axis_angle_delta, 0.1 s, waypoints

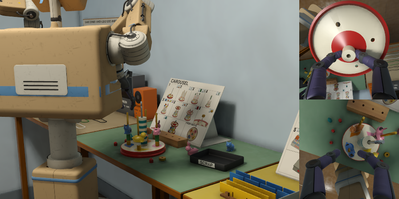R 395 -111 983, 31 -11 -94, -39 -92 -2, 38, tips 0 -28 146, 0 27 146. L 383 318 1126, 0 0 -100, 76 66 0, 22, tips 0 18 146, 0 -20 146. Base. Camera -1337 -720 1356, 94 27 -18, 27 -96 -3

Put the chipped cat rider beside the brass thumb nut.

right position: -0.1 -0.1 -0.4; rotation: -0.34 -0.10 0.93 3.2; gripper: 3.8; thumb: 0.0 0.0 0.0; index: 0.0 0.0 0.0
left position: 0.0 -0.1 0.0; rotation: 0.04 0.01 1.00 0.4; gripper: 0.7; thumb: 0.0 -2.2 -1.0; index: 0.0 3.1 -1.5
base: 0.0 0.0 0.0
